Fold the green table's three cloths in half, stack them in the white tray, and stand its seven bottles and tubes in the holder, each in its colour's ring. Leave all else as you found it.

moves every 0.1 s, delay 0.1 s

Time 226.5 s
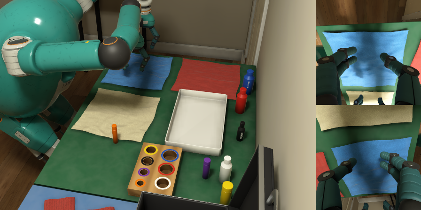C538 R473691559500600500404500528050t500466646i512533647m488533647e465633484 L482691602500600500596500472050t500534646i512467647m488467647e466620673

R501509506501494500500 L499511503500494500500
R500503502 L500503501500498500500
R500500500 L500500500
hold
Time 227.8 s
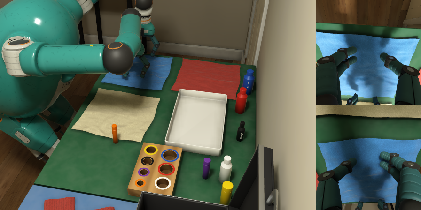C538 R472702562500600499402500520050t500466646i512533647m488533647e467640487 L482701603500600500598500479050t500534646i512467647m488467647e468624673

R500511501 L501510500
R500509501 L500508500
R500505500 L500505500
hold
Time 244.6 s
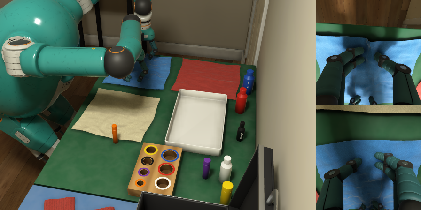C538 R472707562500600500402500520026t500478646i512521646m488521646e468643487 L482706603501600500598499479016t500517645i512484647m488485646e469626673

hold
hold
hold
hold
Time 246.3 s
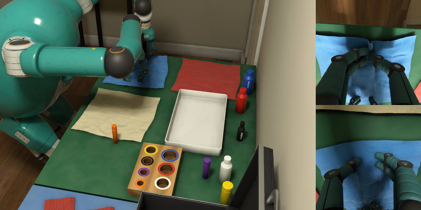C538 R472707562500600500402500520026t500478646i512521646m488521646e468643487 L482706603501600500598499479000t500507644i512493644m488496643e469626673

L500500500500500501500
Rm500500501
Li500509495
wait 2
R501498500
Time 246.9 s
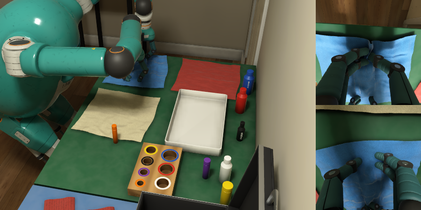C538 R472707562500600500402500520026t500478646i512521646m488521647e468643487 L482706603501600500598500479000t500507644i512494644m488496642e469626673

R501496500
hold
R500498500
Rm500500499
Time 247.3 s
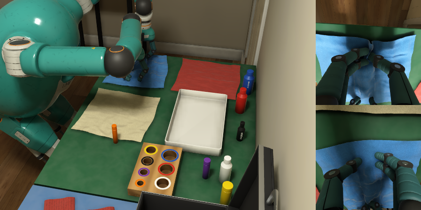C538 R472706562500600500402500520027t500478646i512521646m488521647e468642487 L482706603500600500598500479000t500507644i512494644m488496642e469626672

hold
Rt500496500i500504500m500503499
Rt500488500i500512500m500512500
R500500500500500501500t500487500i500513500m500513500
hold
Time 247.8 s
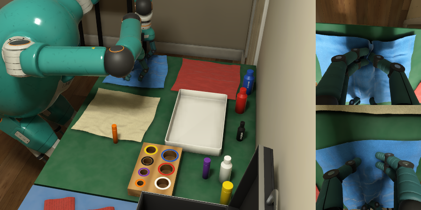C538 R472706562500600500402500520033t500474646i512524646m488524646e468642488 L482706603500600500598500479000t500507644i512494644m488496642e469626673

hold
hold
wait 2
R500501500
R500503500
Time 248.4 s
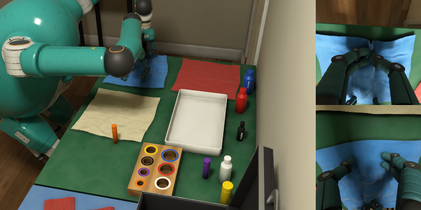C538 R472706562499600500402499520053t500464646i512534646m488534646e468642488 L482706603500600500598500479000t500507644i512494644m488496642e469626673

R500505500
R500505500
R500505500
hold
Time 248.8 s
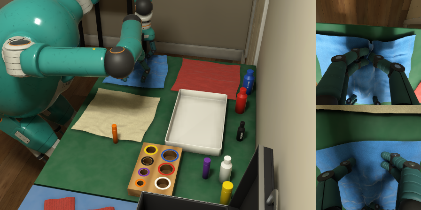C538 R472707562499600500402499520053t500464646i512534646m488534646e468643488 L482706603501600500598500479000t500507644i512494644m488496642e469626673

hold
Rt500510500i500490500m500490501
hold
hold
hold
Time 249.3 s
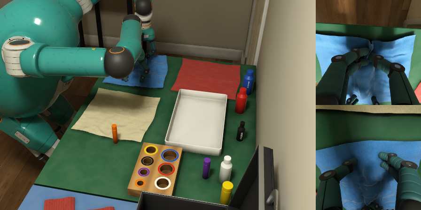C538 R472707562499600500402499520043t500470646i512527646m488533647e468643487 L482706603501600500598499479000t500507644i512494644m488496642e469626672

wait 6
R502503500
hold
hold
Rt500510499i500492500m500491499
Rt500509500m500489500
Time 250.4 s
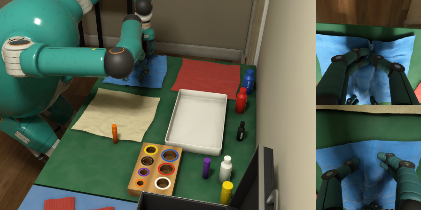C538 R472707562498600500402498520038t500473646i512524646m488532647e468643487 L482706603501600500598500479000t500507644i512494644m488496642e469626672

hold
hold
Rm500488499
Rm500487499
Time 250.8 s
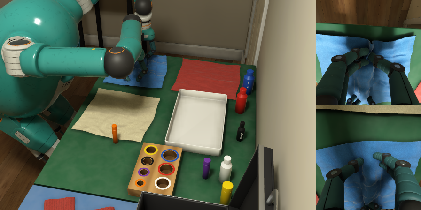C538 R471707562498600500402498520025t500482646i512517646m488531648e468643487 L482706603501600500598499479000t500507644i512494644m488497642e469626673

hold
hold
R503504499m500487498
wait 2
R503500499m500487498 L501497500
R503496499 L501493500
R501495500m500492499
R500497500
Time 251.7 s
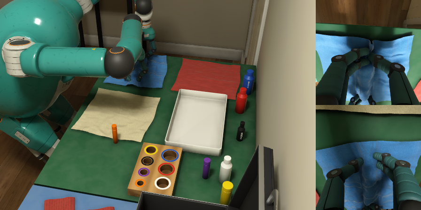C538 R472706562498600500402499520019t500482646i512517646m488520647e468643487 L482705603500600500598500479000t500507644i512494644m488497642e469626673

R500500500500500499500
L500500500
R500500500
hold
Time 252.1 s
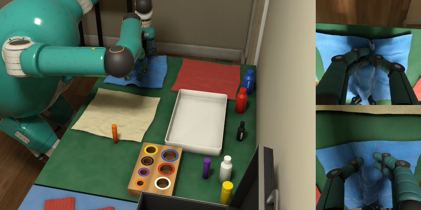C538 R472705562500600500402500520017t500482646i512517646m488516647e468642487 L482704603500600500598500479000t500507644i512494644m488497642e469625673

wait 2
Lt500512501i500495503m500492504
Lt500513502
Lt500514502
Lt500515501m500496502
Lt500515501
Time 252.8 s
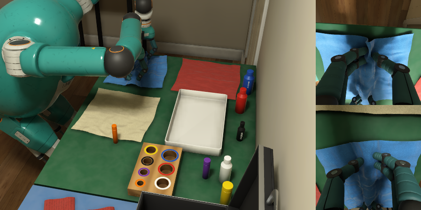C538 R472705562500600500402500520017t500482646i512517646m488516647e468642487 L482704603500600500598500479010t500518646i512490646m488490646e469625673

Lt500515500
Lt500515499
Lt500511499
hold
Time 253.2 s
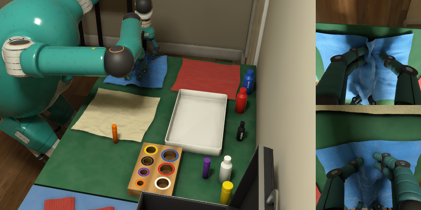C538 R472705562500600500402500520017t500482646i512517646m488516647e468642487 L482704603500600500598500479028t500535646i512489646m488489646e469625673

hold
hold
Lt500501500
Rt500491500i500498500m500498500
Rt500486500
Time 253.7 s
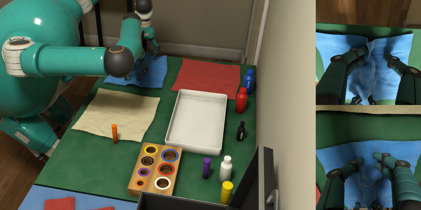C538 R472705562500600500402500520017t500482646i512517646m488516647e468642487 L482704603500600500598500479035t500542645i512489646m488489646e469625673

Rt500486500
Rt500485500
Rt500487499
hold
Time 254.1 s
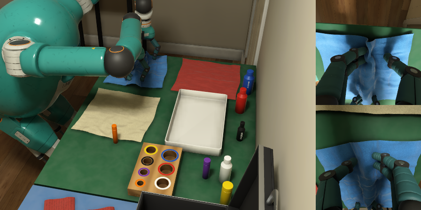C538 R472705562500600500402500520032t500465646i512515646m488515647e468642487 L482704603500600500598500479035t500542645i512489646m488489646e469625673

Rt500495500
Rt500498500
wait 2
R497500500 L497500501500500501500
R495500501 L493500502
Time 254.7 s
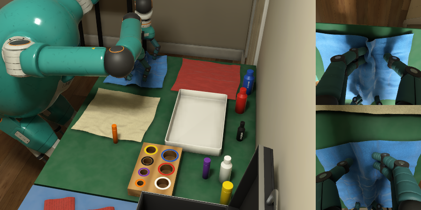C538 R472705562500600500402500520040t500458645i512515646m488515647e468642487 L482704603500600500598500479036t500542645i512489646m488489646e469625673

R494500501 L491500503
R494500502 L491501502
R494501501 L492501502
R495501501 L493502502
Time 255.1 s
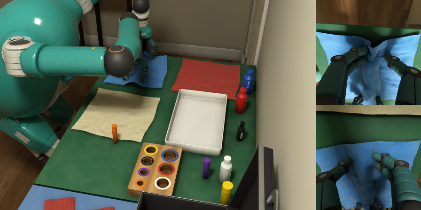C538 R470705563500600500402500520040t500458645i512515646m488515647e468642488 L478704604500600500598500479035t500542645i512490646m488489646e467626674

R496502501 L495503501
R498503501 L498503500
R499505500 L499505500500500501500
R500506500 L499506500
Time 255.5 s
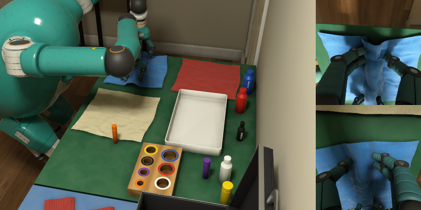C538 R468706563500600500402500520040t500458645i512515646m488514647e468643488 L477705604500600500598500479036t500542645i512489646m488489646e467626675

R500504500 L499504500
hold
hold
Rt500516500
hold
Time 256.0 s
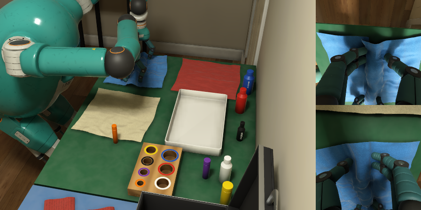C538 R468707563500600500402500520039t500458645i512514646m488514646e468644488 L476706604499600500598501480036t500542645i512490646m488489646e467626674

hold
hold
hold
hold
hold
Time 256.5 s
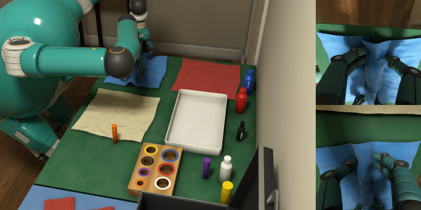C538 R468707563500600500402500520027t500471646i512514646m488515646e468643488 L476706604499600500598501480036t500542645i512490646m488489646e467626674

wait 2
Lt500484500
hold
Lt500484500
L499503501
hold
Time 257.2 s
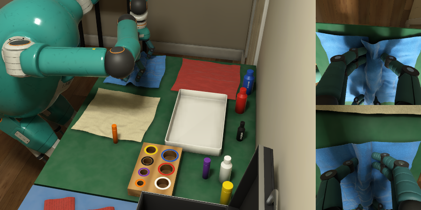C538 R468707563500600500402500520027t500471646i512514646m488515646e468643488 L477706604500600500598500480028t500534646i512489647m488489646e467626674

hold
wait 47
L498502501
hold
hold
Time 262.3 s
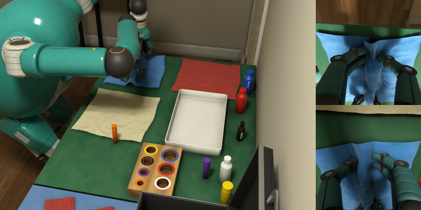C538 R468707563500600500402500520027t500471646i512514646m488515646e468643488 L477706604500600500598500480024t500530646i512489647m488489646e467626675

hold
Rt500511501
Rt500516498
R499503500t500517497
Rt500519495
Rt500517495
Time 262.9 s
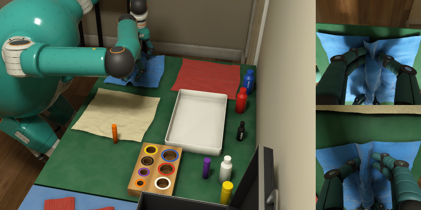C538 R469707563501600500402501520018t500480646i512514646m488515646e468643488 L477706604500600500598500480024t500530646i512489647m488489646e467626675

Rt500515496
hold
hold
Rt500503499
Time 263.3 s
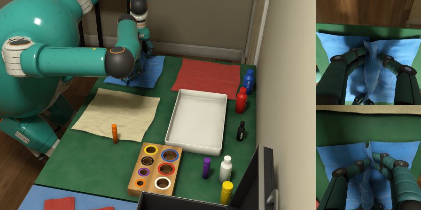C538 R468707563500600500402500520000t500498641i512513646m488513646e468643488 L477706604500600500598500480023t500530646i512489647m488489646e467626675

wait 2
Lt500489501
Lt500484498
Lt500483497
Lt500481495
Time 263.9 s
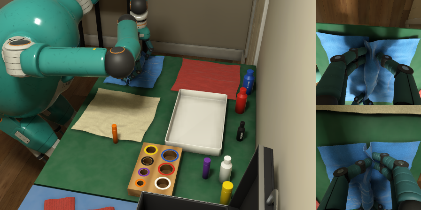C538 R468707563500600500402500520000t500499641i512514646m488513646e468644488 L477706604500600500598500480016t500523646i512489647m488489646e467626675

Lt500483496
Lt500485496
Lt500489497
hold
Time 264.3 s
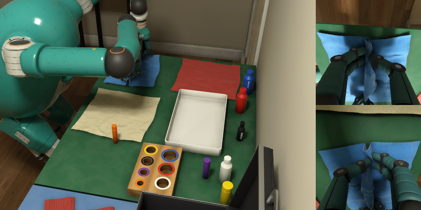C538 R468707563500600500402500520000t500499641i512514646m488513646e468644488 L476706604499600500598501480000t500505642i512489646m488489646e467627675

hold
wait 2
Ri500486494m500486494
hold
Ri500486494m500486494
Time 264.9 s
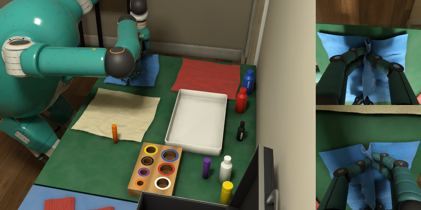C538 R468707563500600500402500520000t500499641i512511645m488511645e468644488 L476706604499600500598501480000t500503642i512488646m488489646e467626674

Ri500488494m500487494
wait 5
Li500513494m500512494
hold
L500501500m500512494
Li500512494m500511494
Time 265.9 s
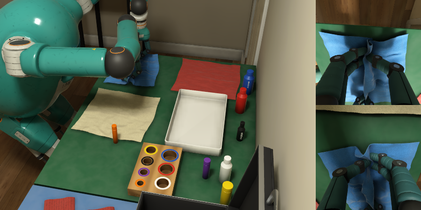C538 R468707563500600500402500520000t500497641i512509644m488509645e468644488 L476706604499600500598501480000t500503642i512490645m488491645e467627674

hold
Li500512494
Lm500511494
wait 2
R501494500 L500495500
R501488500 L501488500
R501483500 L500484500
R500482499 L501482500500500499500
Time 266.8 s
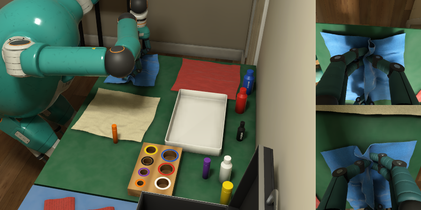C538 R468705563500600500402500520000t500497641i512508644m488509644e468642488 L476704604499600500598501479000t500504642i512491645m488492644e467626675

R500481499 L501481500
R501480499e498486499 L501480500
R502479500e498485498 L502479499
R502477499e497486498 L503478498e498495500
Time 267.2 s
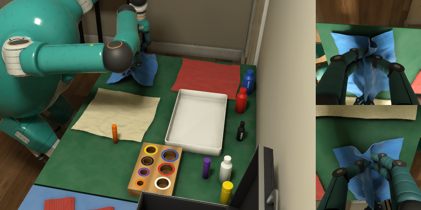C538 R468697563500600500402500520000t500497641i512508644m488509644e467637488 L477696604500600500598500479000t500504642i512491645m488492644e465624676

R504476497e497487496 L504477496e498491497
R506476494e496487495 L505476495
R507476493501501500500 L508475492
R508478491 L509477490
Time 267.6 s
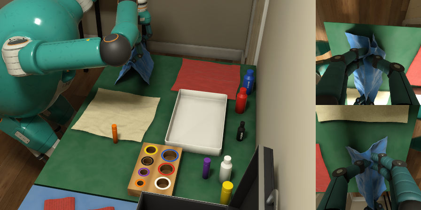C538 R470687562500600500402500520000t500497641i512508644m488509644e466632487 L478686603500600500598500479000t500504642i512491645m488492644e464620675

R510481489500500500500 L510481489
R511484489 L510484489
R510487488 L510487488
R510488487 L510489486
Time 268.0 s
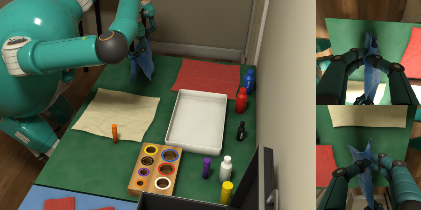C538 R474678557500600500402500521000t500497641i512508644m488509644e464628483 L483677598500600500598500480000t500504642i512491645m488492644e466617670

R511489485 L511490484
R512491483 L512491483
R512492482 L512492483
R512493482 L512494482
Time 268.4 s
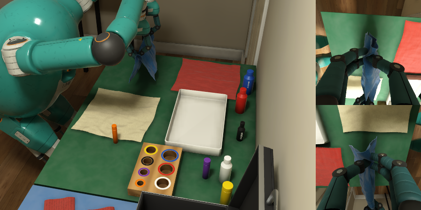C538 R479674551500600500402500521000t500497641i512508644m488508644e462627479 L487673592500600500598500480000t500504642i512491645m488492644e471614664

R511495483 L511496482
R511497483 L511497483e507494483
R510498484e495499490 L510498484
R509499486e495499490 L509498486
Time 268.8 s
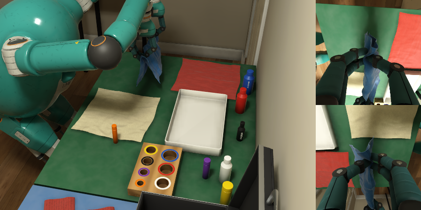C538 R484671543500600500402500521000t500497641i512508644m488508644e460627474 L493671585500600500598500480000t500504642i512491645m488492644e475612656

R505499492e497498495 L506499491
R502500497
hold
hold
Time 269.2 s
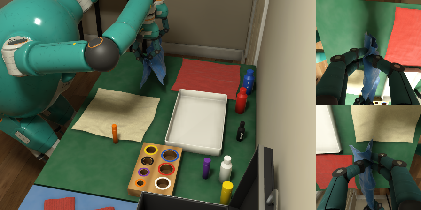C538 R487671539500600500402500521000t500497641i512508644m488508644e459627471 L495670581500600500598500480000t500504642i512491645m488492644e477611652

hold
hold
hold
hold
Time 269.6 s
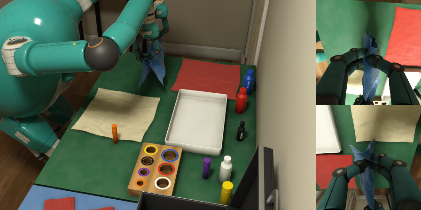C538 R487671539500600500402500521000t500497641i512508644m488508644e459627471 L495670581500600500598500480000t500504642i512491645m488492644e476611652

hold
hold
R503499493500500499500 L503499492500500498500
R507498485500500498500 L507498484499500497500
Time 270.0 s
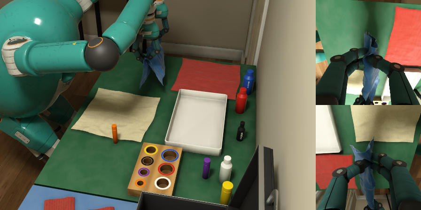C538 R487671539500600500402500521000t500497641i512508644m488508644e459627471 L495670581500600500598500480000t500504642i512491645m488492644e476611652

R509497480500500497500 L509497479499500497500
R510497479499500496500 L510497478499500496500
R511497478499500495500 L510497477499500495500
R512497476499500495500 L511498476499500495500
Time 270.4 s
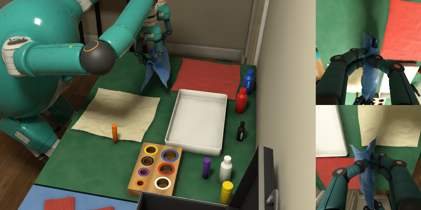C538 R491670532504600499402504521000t500497641i512508644m488508644e456627466 L499669573505600499598495480000t500504642i512491645m488492644e479610645

R513497474499500495500 L513498475498500495500
R514498474499500495500 L514499473498500495500
R515499474499500495500 L515499473499500495500
R516499473498500495500 L516499472499500495500
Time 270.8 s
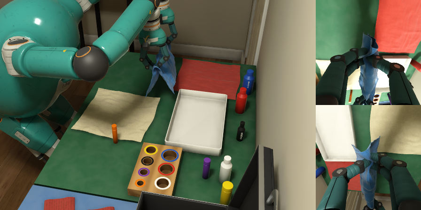C538 R496669521512599498403512521000t500497641i512508644m488508644e452628459 L505668562512599497597487480000t500504642i512491645m488492644e482609636

R517499472498500494500e489499487 L517499472498500494500
R517500472499499494500e488500486 L517500472498500494500
R518500473499499494500e489502487 L518500472498500494500
R518500473499500494500 L518501472498500494500
